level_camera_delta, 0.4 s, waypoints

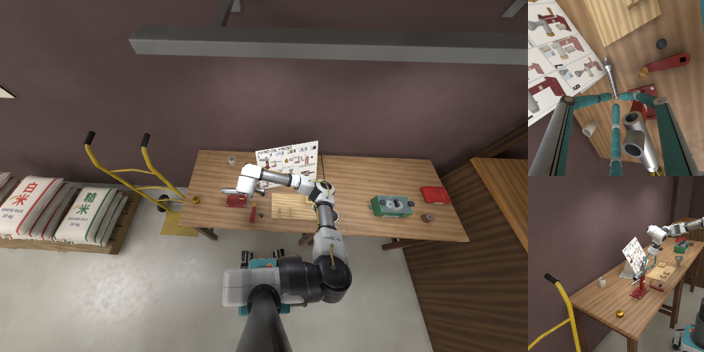R -77 995 454, 3 93 36, -83 23 -52, 16, tips 0 -15 200, 13 7 199, -12 7 200. Base. Camera 1165, 0 87 48, 100 0 0

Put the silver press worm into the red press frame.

R508545551477447488541t500480500i518510500m482511500 B500500500
